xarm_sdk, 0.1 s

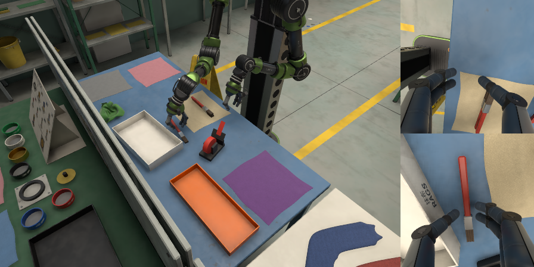R 617 80 41, 1 -1 -100, -99 13 -1, 28, tips 0 -23 145, 12 22 147, -12 22 147. L 326 173 77, 0 0 -100, 100 6 0, 39, tips 0 29 145, 12 -28 146, -12 -28 146. Base. Camera 1062 915 944, -40 -57 -72, -80 60 -3
right.set_servo_cartesian([617.5, 80.2, 40.9, -179.7, -0.3, -97.7])
right.set_gripper_position(186)
right.move_thumb(0.0, -22.6, 145.3)
right.move_index(11.5, 21.9, 146.7)
right.move_middle(-11.5, 22.1, 146.9)
left.set_servo_cartesian([326.2, 172.8, 77.2, 180.0, 0.1, 93.6])
left.set_gripper_position(266)
left.move_thumb(0.0, 28.8, 145.3)
left.move_index(11.5, -27.6, 146.5)
left.move_middle(-11.5, -27.9, 146.5)
base.move(0.0, 0.0, 0.0)

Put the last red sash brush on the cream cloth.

right.set_servo_cartesian([617.5, 80.6, 33.5, -179.7, -0.3, -97.7])
right.move_thumb(0.0, -23.0, 145.3)
right.move_index(11.5, 22.7, 146.8)
left.set_servo_cartesian([326.4, 172.6, 77.2, 180.0, 0.1, 93.6])
left.move_index(11.5, -26.9, 146.4)
left.move_middle(-11.5, -28.1, 146.4)
base.move(0.0, 0.2, 0.0)
